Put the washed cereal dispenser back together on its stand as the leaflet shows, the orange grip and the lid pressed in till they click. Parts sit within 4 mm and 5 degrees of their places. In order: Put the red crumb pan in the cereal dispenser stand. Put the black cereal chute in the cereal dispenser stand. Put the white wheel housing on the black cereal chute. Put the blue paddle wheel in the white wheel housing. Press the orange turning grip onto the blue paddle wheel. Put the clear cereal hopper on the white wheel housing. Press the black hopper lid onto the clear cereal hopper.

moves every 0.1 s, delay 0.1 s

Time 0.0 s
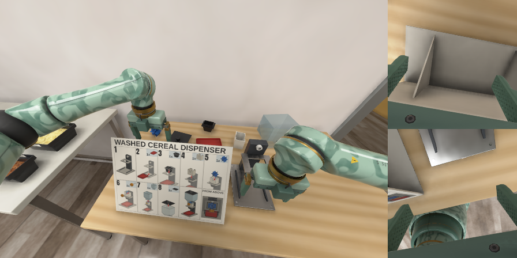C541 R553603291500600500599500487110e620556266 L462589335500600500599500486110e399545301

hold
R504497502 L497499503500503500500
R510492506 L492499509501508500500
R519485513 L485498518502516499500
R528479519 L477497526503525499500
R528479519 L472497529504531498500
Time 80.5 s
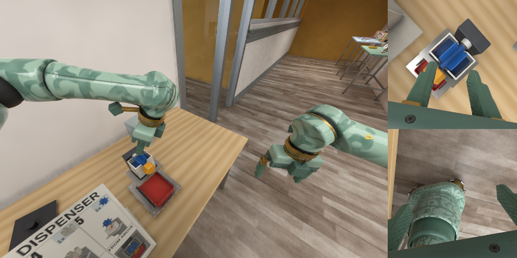C541 R567599304500600500599500487110e625551261 L456581322458591499498500600041e410520304

L482494523502465494500
L483498523503465495500
L483500524504465495500
L484501524504466496500
L484501523505466496500
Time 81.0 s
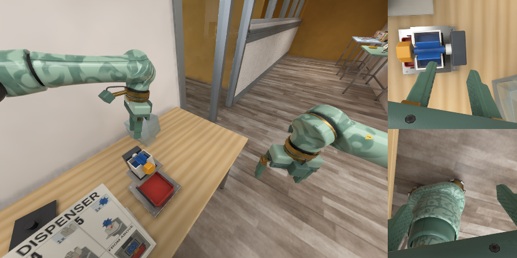C541 R567599304500600500599500487110e625551261 L447578335475595480436500577041e404519301

L484501524506465497500
L484500525506465498500
L484500526506466498500
L484502527506466499500
L484505527506465500500
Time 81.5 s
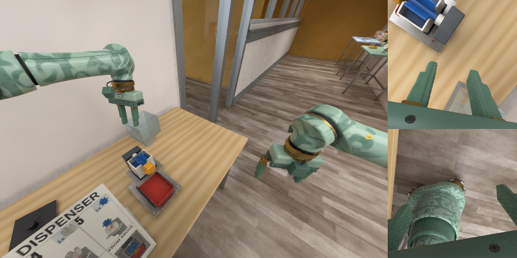C541 R567599304500600500599500487110e625551261 L438579349495598479402500521041e401521300

L484507528507465500500e501503502
L483511528507466501500e502502501
L483513527507465502500
L483516527506465503500
L482519528506466504500e508517509
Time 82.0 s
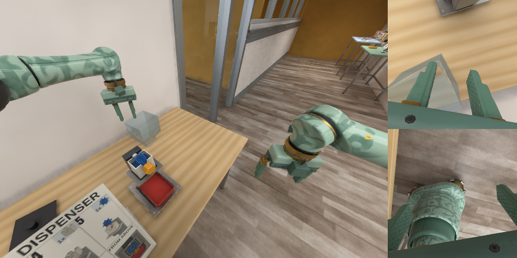C541 R567599304500600500599500487110e625551261 L429584364505599490410500456041e402523301

L481523528505467504500e512519510
L482524525504470504500e517515511
L489520517503479504500e514512507
L495515508502488503500e507511504
L498508503501495501500
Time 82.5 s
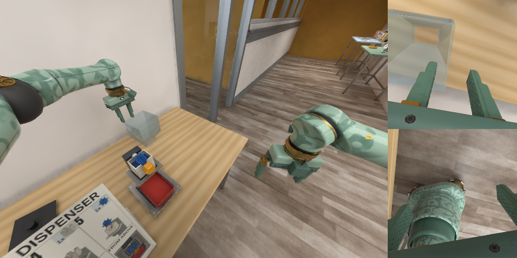C541 R567599304500600500599500487110e625551261 L420595377501600498448499415041e409531306

L500502501501499500500
hold
hold
L501506499
L502514499
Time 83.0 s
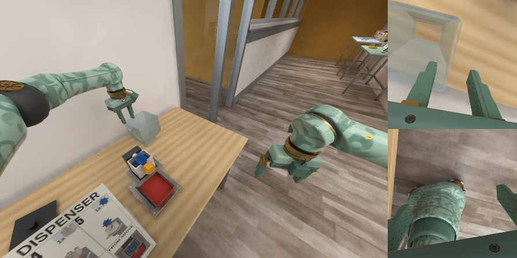C541 R567599304500600500599500487110e625551261 L419598378501600499451500413041e410533307

L502523500501500501500
L502528500
L501529499
L500526500
L500518500
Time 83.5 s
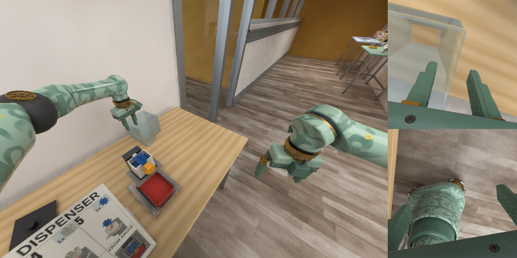C541 R567599304500600500599500487110e625551261 L420610378500600500452500413041e410539308

L500509500
L500503499
L500502499500501500460
hold
L500501500500500500500
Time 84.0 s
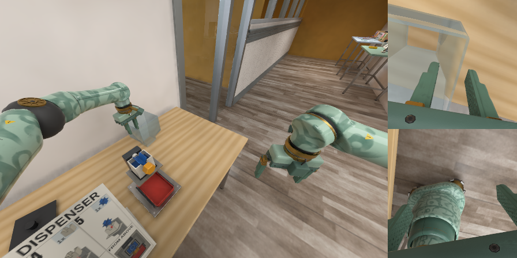C541 R567599304500600500599500487110e625551261 L420616378500600500451500413020e412543308

hold
hold
L500493500500499500500
L502484499500497500500
L510470499501486500500
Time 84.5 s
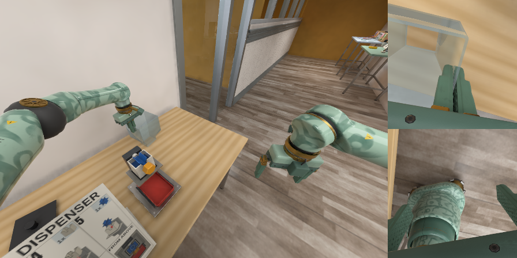C541 R567599304500600500599500487110e625551261 L420615378499600500451499413002e412543308

L518459497501474499500
L524456496501468499500
L526458496501465499500
L527461497501464499500
L527462497501464499500
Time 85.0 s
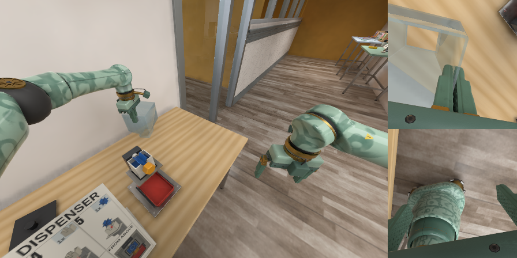C541 R567599304500600500599500487110e625551261 L429597376499600500496500400002e412531307

L527464496501463499500e508485500
L527467497501464499500
L527468497501464499500
L527469496501464499500e512487500
L527469495501464499500e512490501
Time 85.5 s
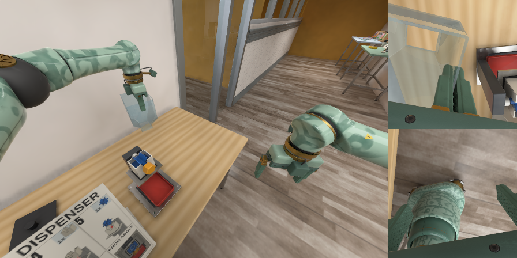C541 R567599304500600500599500487110e625551261 L444579375499600499561500421002e418521308

L526469493501464499500e511488499
L523469489501464500500e507484496
L523471484501464500500e503481493
L520475477501464500500e495483493
L518477471501464500500e489479488
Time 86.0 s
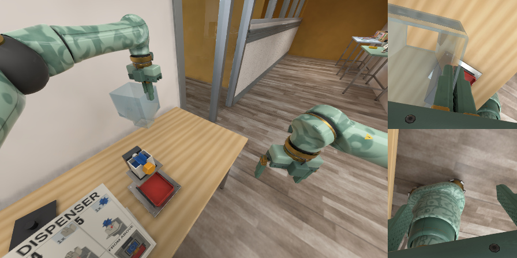C541 R567599304500600500599500487110e625551261 L457563370500600499597500477002e423513307

L513481465501464499500e485474484
L510486460500464499500e481477482
L507490456500464500500e479480481
L505493454500464500500e481480480
L502497453499467500500e481485481
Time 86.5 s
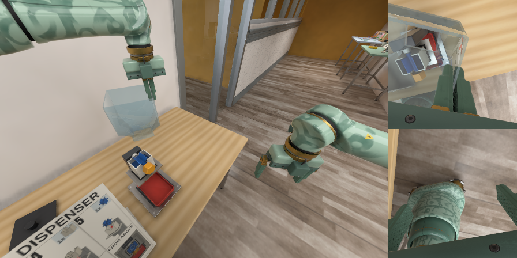C541 R567599304500600500599500487110e625551261 L464555351500600500589499545002e414502298

L500500457499472500500e482491484
L498503471499482501500
L497505485499490501500
L497504495499496500500
hold
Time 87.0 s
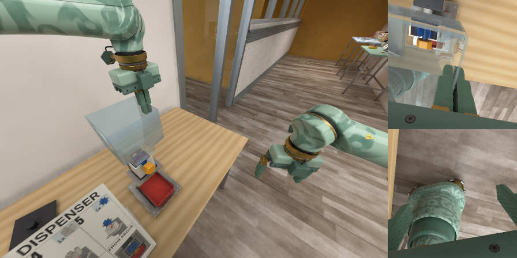C541 R567599304500600500599500487110e625551261 L464556333500600500562500579002e405497291

hold
L501498499499500501500
hold
L500499499
hold
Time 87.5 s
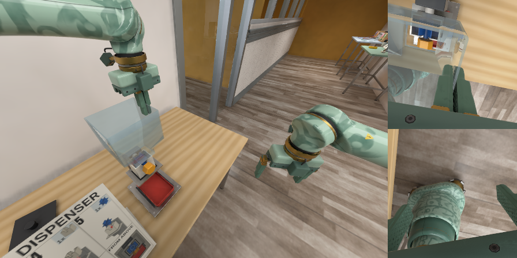C541 R567599304500600500599500487110e625551261 L464556333500600500561500579002e405497291

hold
hold
L499498498
hold
L499499499
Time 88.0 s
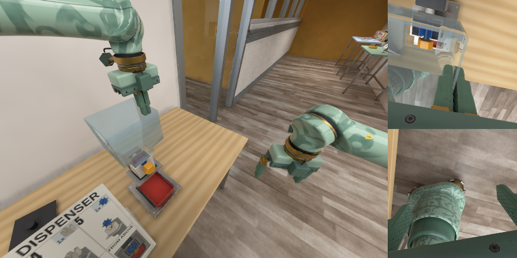C541 R567599304500600500599500487110e625551261 L463556333500600500561500579002e405497290

hold
hold
L496500503
L493503506
L493506506
L495508504
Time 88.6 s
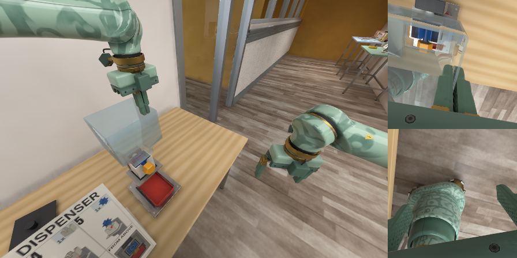C541 R567599304500600500599500487110e625551261 L462557334500600500561500579002e404498291

L497508501
L498508499
L498508499
L498508499
L499506498499500500500
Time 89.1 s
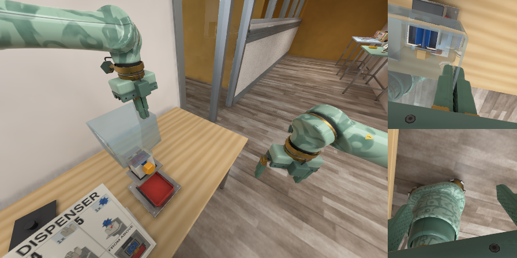C541 R567599304500600500599500487110e625551261 L460562336500600500561500579002e403501292

L500505499
L501504499
L501502499
L501500499
hold
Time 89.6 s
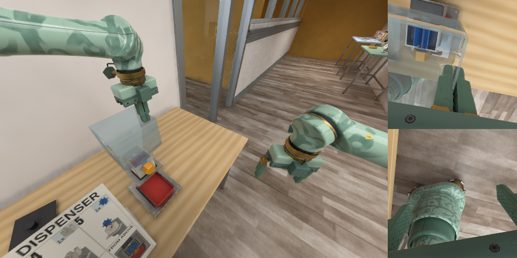C541 R567599304500600500599500487110e625551261 L460565335500600499561500579002e403502292

hold
L500499499
L500500499500500500520
hold
hold
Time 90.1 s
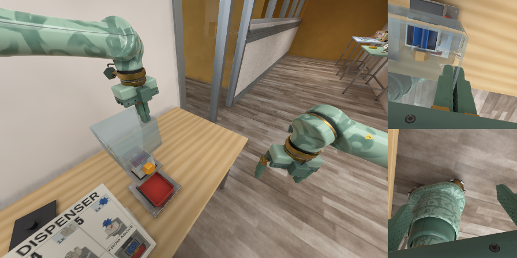C541 R567599304500600500599500487110e625551261 L460566335500600500561500579007e403502293

hold
hold
L500493499
L500484499
L499475500
L499470501
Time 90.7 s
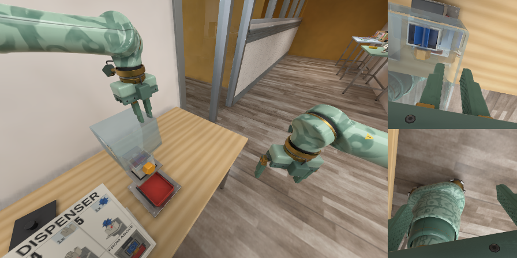C541 R567599304500600500599500487110e625551261 L460562335500600499561500579022e403501292

L491473511500499500500
L480479525501498501534
L469488537501497501500e501509507
L461496544501496502500e500518512
L455505544501496502500
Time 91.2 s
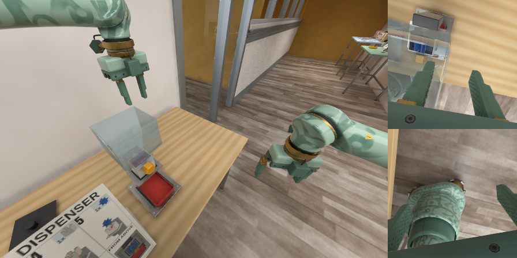C541 R567599304500600500599500487110e625551261 L453550345500600500559500581057e404499292

L452514540502496502500
L450525533502495503500
L450535525502494503500
L453542516502495503500
L455546508502495503500
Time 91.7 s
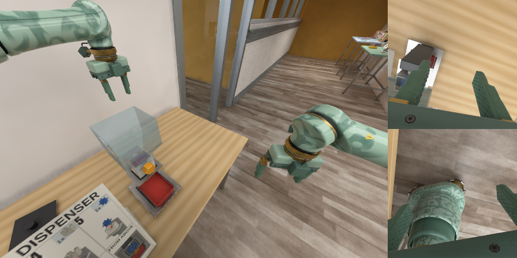C541 R567599304500600500599500487110e625551261 L428560365496600501552501586056e402511297

L456549502502495503500
L458551499502495503500
L459552496502494503500
L459552493502494502500
L459551492502495502500
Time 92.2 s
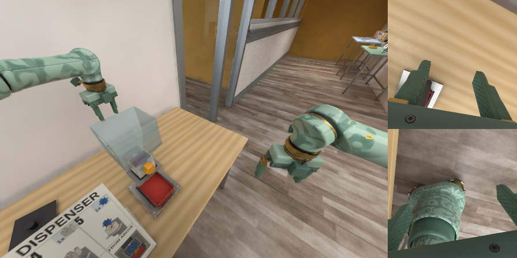C541 R567599304500600500599500487110e625551261 L405586366492600503543501590056e392525295

L459549491502495503500
L459549488502494503500e488518492
L459548486502494503500
L458546482502494503500
L458545478501495503500
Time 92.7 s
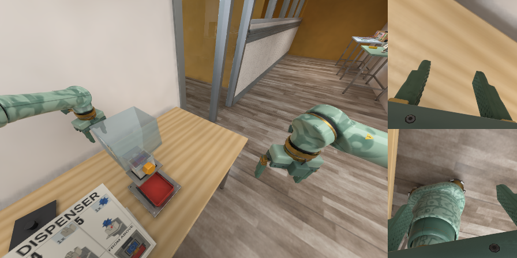C541 R567599304500600500599500487110e625551261 L383613361487599504533500594056e384536290

L459541471501495503500
L461537464501495502500
L466528455501495502500
L471521448501495503500
L476513441501495502500
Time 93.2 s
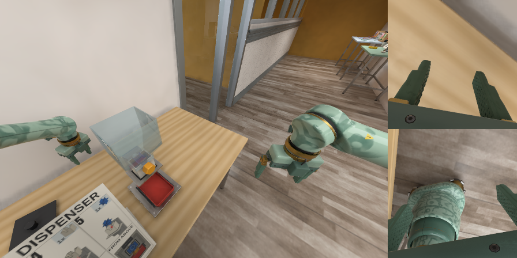C541 R567599304500600500599500487110e625551261 L362634344482598504523500597056e376544278

L482505439501495502500
L487499436500495502500
L491495435500496502500
L494493435500496501500
L496492436499497501500
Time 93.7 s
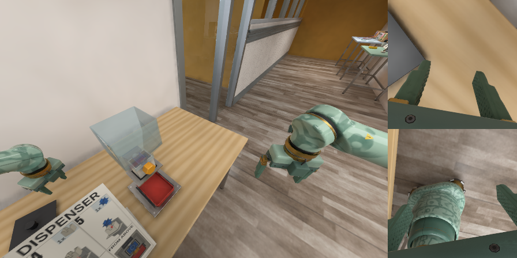C541 R567599304500600500599500487110e625551261 L353636311477597504515499599056e364544247

L497491439499498501500e502499438
L498493446499499500500e506499444
L499498462
L500503478
L500505490
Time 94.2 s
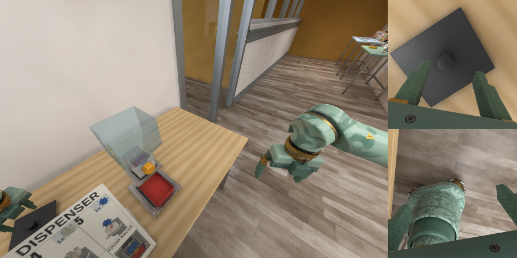C540 R567599304500600500599500487110e625551262 L352633282476597504512499599056e365543218

hold
hold
hold
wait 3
L501500500
hold
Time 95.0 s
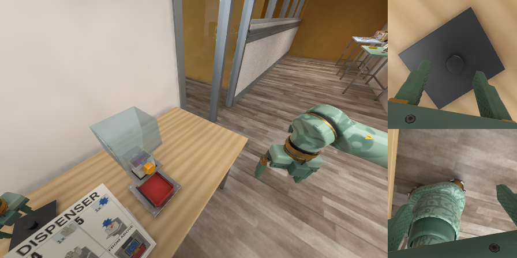C541 R567599304500600500599500487110e625551261 L352634279476597503512500599056e365542216

hold
L499506502
L498513503
L496521503
L496526503
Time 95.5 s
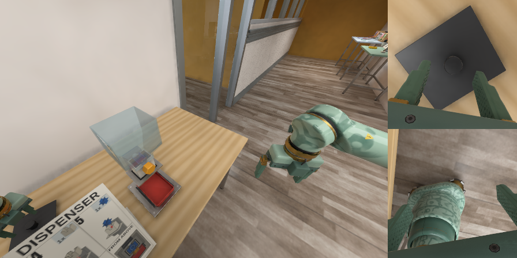C541 R567599304500600500599500487110e625551261 L352637280476597503511500599056e364543219

L496521502
L497513500e498497515
L499506499e499496510
L500503499500500500460e499496508
L500501500500500500460
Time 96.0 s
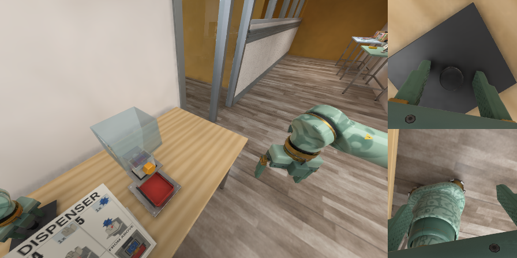C541 R567599304500600500599500487110e625551262 L350647281476597503511500599056e363543228

L500500500500500500460
L500501500500500500473
hold
hold
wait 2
L500494500
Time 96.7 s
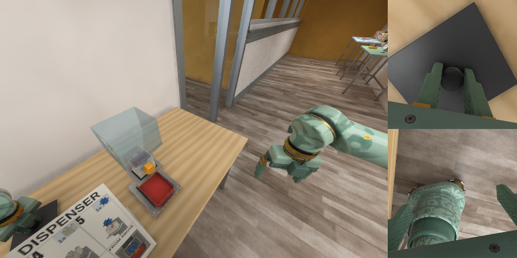C541 R567599304500600500599500487110e625551262 L350647281476597503511500599027e363543229

L501486501
L507473508500502500500
L513463515500504500500
L518458520500507500500
L521456525500510500500
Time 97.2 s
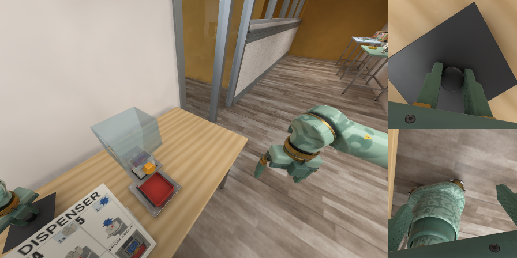C541 R567599304500600500599500487110e625551262 L354635286476597504516500599027e363540225

L522455527500511500500
L522456527500512500500e500500507
L523456527500513500500e499501508
L523455528500513500500e499501515
L523455528500513500500e498500518
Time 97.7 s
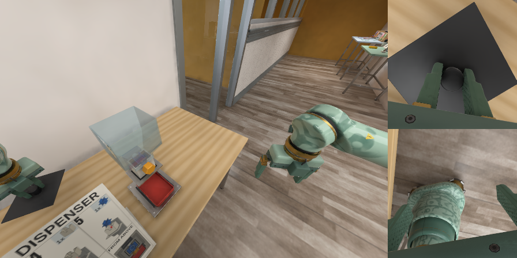C541 R567599304500600500599500487110e625551261 L365610300477597510537500593027e363538225

L524457527499514500500
L525456528500515500500
L525456527500515499500
L526456527500514499500
L526457526500514500500
